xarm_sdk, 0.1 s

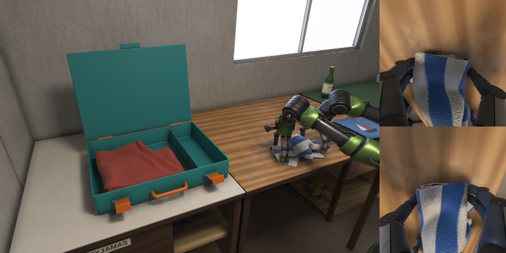R 560 112 22, -2 0 -100, -98 20 2, 92, tips 0 -54 146, 12 55 147, -12 56 147. L 625 270 22, -2 2 -100, 78 -63 -3, 99, tips 0 57 146, 12 -59 147, -12 -60 147. Base. Camera 183 1156 620, 67 -58 -46, -65 -76 -1
right.set_servo_cartesian([559.7, 112.5, 21.9, 178.6, -0.1, -101.5])
right.set_gripper_position(623)
right.move_thumb(0.0, -54.4, 145.6)
right.move_index(11.5, 54.7, 146.5)
right.move_middle(-11.5, 55.6, 146.7)
left.set_servo_cartesian([625.1, 270.2, 21.8, -178.3, -0.1, 51.2])
left.set_gripper_position(670)
left.move_thumb(0.0, 57.1, 146.4)
left.move_index(11.5, -58.9, 147.3)
left.move_middle(-11.5, -60.0, 147.2)
base.move(0.0, 0.0, 0.0)

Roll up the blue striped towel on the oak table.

right.set_servo_cartesian([560.8, 111.9, 21.0, 178.6, -0.1, -101.5])
right.set_gripper_position(588)
right.move_thumb(0.0, -52.6, 145.7)
right.move_index(11.5, 52.6, 146.6)
right.move_middle(-11.5, 53.6, 146.7)
left.set_servo_cartesian([626.1, 269.6, 21.7, -178.3, -0.1, 51.2])
left.set_gripper_position(661)
left.move_thumb(0.0, 56.7, 146.4)
left.move_middle(-11.5, -59.8, 147.2)
